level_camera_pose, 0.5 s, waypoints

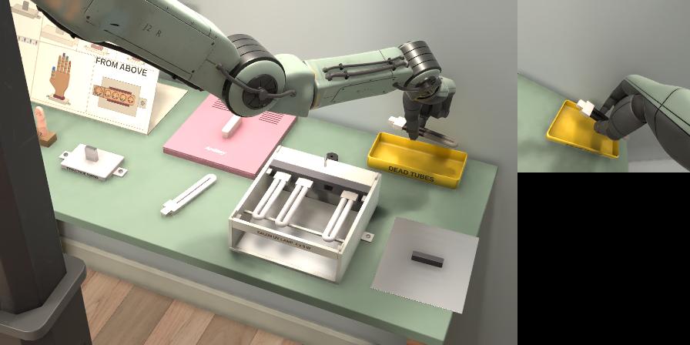R 335 919 1257, 4 100 6, 53 -7 84, 8, tips 20 37 149, 21 75 150, 8 54 75, -13 51 68. Base. Camera 1017, 1 64 77, 100 -1 0
R584730564504600506553493584008t500500500i500500500m500500500r500500500 B500500500

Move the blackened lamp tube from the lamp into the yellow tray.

R583734564504600506553493584000t501510497i502489497m500500501
